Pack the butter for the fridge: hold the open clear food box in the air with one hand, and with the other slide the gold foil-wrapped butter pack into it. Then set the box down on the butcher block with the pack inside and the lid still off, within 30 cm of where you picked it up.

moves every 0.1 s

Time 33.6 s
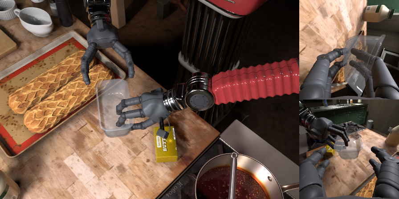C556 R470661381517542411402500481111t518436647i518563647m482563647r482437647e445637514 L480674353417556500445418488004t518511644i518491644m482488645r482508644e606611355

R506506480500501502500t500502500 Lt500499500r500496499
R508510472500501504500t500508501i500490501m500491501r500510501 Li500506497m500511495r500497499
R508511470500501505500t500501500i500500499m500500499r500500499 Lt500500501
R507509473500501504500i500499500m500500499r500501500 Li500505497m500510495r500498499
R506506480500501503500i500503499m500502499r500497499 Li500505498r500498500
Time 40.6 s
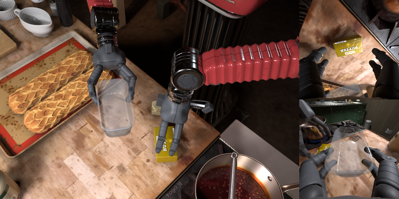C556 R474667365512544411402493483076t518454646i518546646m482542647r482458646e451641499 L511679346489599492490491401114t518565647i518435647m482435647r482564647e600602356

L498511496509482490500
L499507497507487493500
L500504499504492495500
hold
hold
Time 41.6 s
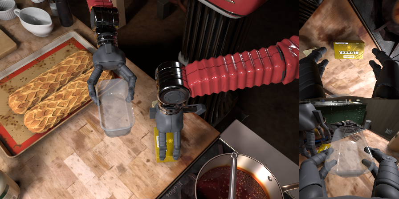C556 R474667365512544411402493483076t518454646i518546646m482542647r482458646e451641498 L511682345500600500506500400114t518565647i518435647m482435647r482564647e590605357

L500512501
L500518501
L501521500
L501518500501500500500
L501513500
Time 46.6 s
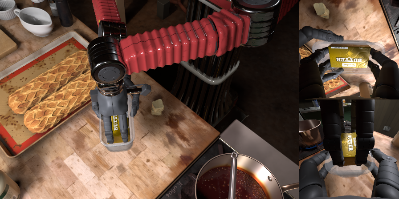C556 R476672357507541409400501492076t518454646i518546646m482542646r482458646e459649492 L477668348500600500511500401095t518556648i518445647m482445647r482556647e555603374

hold
L501500501
hold
L501498501
Lt500492501i500515501m500515501r500483501
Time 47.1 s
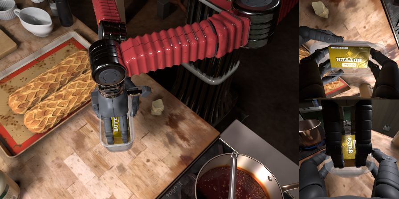C556 R476672357507542409400501492076t518454646i518546646m482542646r482458646e459649492 L477669348500600500511500401095t518556648i518445647m482445647r482556647e555604374

Lt500497501i500505501m500505501r500494501
L501498501t500501500i500499500m500499500r500501500
hold
Lt500501500r500501500
Lt500501500i500499500m500499500r500501500
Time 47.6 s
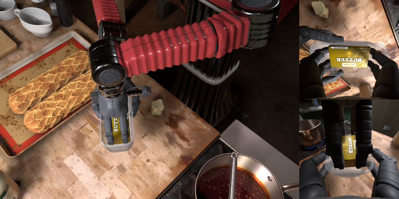C556 R476673357507542409400501492076t518454646i518546646m482542646r482458646e459649492 L477670348500600500511500401098t518557648i518444647m482443647r482557647e555604374

Lt500504500i500497500m500497500r500504500
Li500496500
Lt500505500m500497500r500505500
Lt500505499i500496499m500497500r500505499
L501496501
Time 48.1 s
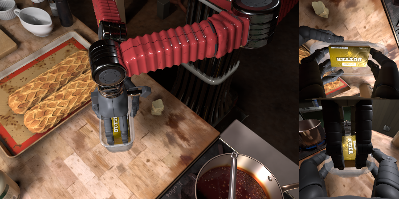C556 R476673357507542409400501492076t518454646i518546646m482542646r482458646e459649491 L477669348500600500511500401099t518558648i518443648m482442648r482558648e555604374

L501489501t501506498i500495499m500496499
L501479501r500505498
L500470500i500495499
R500499501 L503466500i500500499
R501506501 L515464500i500502500m500502500r500499500
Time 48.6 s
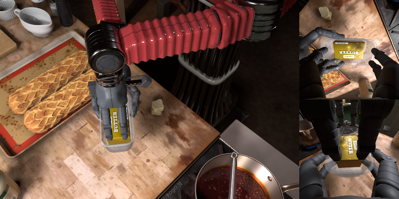C556 R476673357507542409400501492076t518454646i518546646m482542646r482458646e459649492 L478658348500600500511500401109t519564647i518439647m482439647r482563646e555599374

R501515501499501500500 L530465498t500498500m500502500
R502524501 L542471496t500497500m500501500r500498501
R502528500 L545478496i500499500
R501530501e507511500 L536485498i500499500r500499500
R500528501 L525490499e524492491
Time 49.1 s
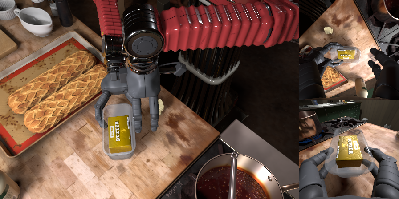C556 R477687357507541409400500493076t518454646i518546646m482542646r482458646e463655492 L496646346499600500511500401105t519561647i518440647m482440647r482561647e576590364

R500522502 L513494500
R500515501
R502510501
R501507501
R501503501 L501499501
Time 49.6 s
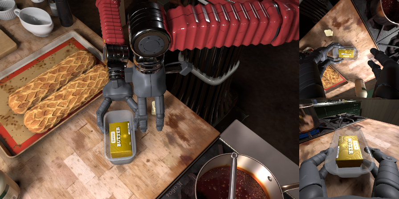C556 R476694357507541409400500493076t518454646i518546646m482542646r482458646e465658491 L498646346500600500511500401105t519561647i518440647m482440647r482560647e579589363

hold
hold
hold
R500498501
hold
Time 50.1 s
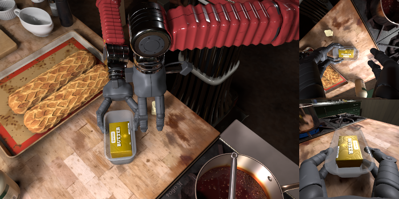C556 R476694357506541409400500493076t518454646i518546646m482542646r482458646e465658491 L498646346500600500511500401105t519561647i518440647m482440647r482560647e579589363

hold
hold
R501499500t500507501i500484499m500484498r500516499
Rt500501500i500497500m500497500r500503500
Rt500499500i500501500m500501500r500499500
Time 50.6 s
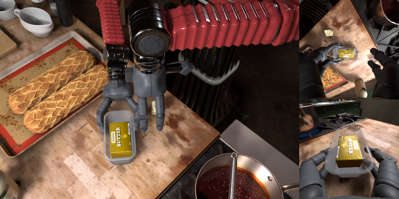C556 R477694357506541409400500493079t518452646i518547646m482544646r482457646e465658491 L498646346500600500511500401105t519561647i518440647m482440647r482560647e579589363

hold
Ri500501500r500499500
R500498501t500501500m500501500
Rt500497500i500504500m500503500r500496500
Rt500492500i500507500m500511500r500490500
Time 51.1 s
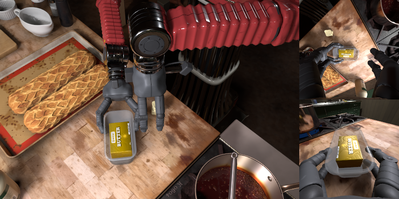C556 R476695357507541409400500493085t518449646i518550646m482547646r482454646e465658491 L498646346500600500511500401105t519561647i518440647m482440647r482560647e579589363

Rt500488500i500509500m500513500r500487500
Rt500490500i500509500m500512500r500488500
Rt500496500
Rt500501500
hold
